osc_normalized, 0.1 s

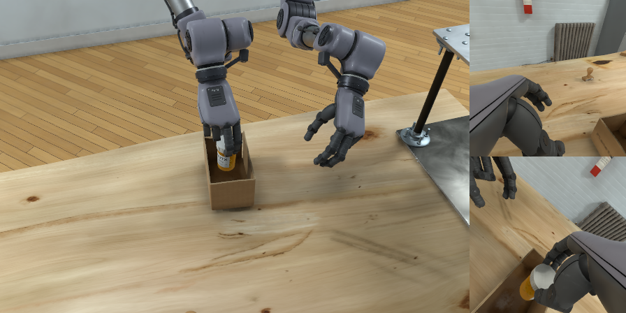R 623 -182 146, -1 -1 -100, 100 -3 0, 39, tips 15 21 124, 23 75 125, 5 74 125, -12 43 56, -28 40 51. L 710 -14 153, -5 -57 -82, -100 10 -1, 60, tips 15 -9 124, 24 -84 125, 5 -84 125, -11 -40 66, -27 -38 59. Base. Camera 1268 -380 793, -66 22 -72, 32 95 0

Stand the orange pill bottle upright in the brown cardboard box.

[0.000, -0.001, -0.088, 0.000, 0.000, 0.000, 0.51, 0.000, 0.000, 0.000, 0.000, 0.000, 0.000, 0.000, 0.000, 0.000, 0.000, 0.000, 0.000, 0.000, 0.000, 0.000, 0.000, 0.000, 0.000, 0.000, 0.000, 0.000, -0.25, 0.000, 0.000, 0.000, 0.000, 0.000, 0.000, 0.000, 0.000, 0.000, 0.000, 0.000, 0.000, 0.000, 0.000, 0.000, 0.000, 0.000, 0.000]
